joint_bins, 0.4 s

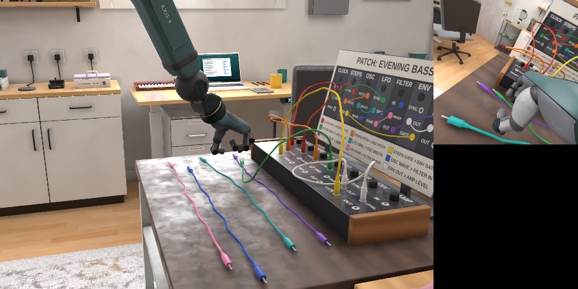R joints 5 57 97 -13 25, 687 -22 853, 11 24 -96, 91 -41 0, 20, tips 17 21 107, 17 70 108, 6 43 75. Torso joints 705. Camera -10 -821 1188, 61 75 -28, 77 -63 -1

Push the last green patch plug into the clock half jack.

131 128 129 125 139 24 128 129 128 128 126 128 128 128 127 128
